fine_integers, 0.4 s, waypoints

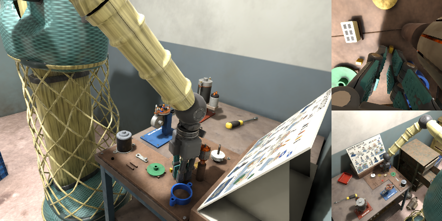R 730 -32 26, 0 0 -100, 92 -38 0, 13. Base. Camera 1003 -466 490, -57 69 -43, 75 66 6
73023,-3192,2622,-26100,-17444,28,1272,0,0,0

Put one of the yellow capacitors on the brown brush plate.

72977,-3222,2422,-26105,-17445,6,0,-12,0,-1
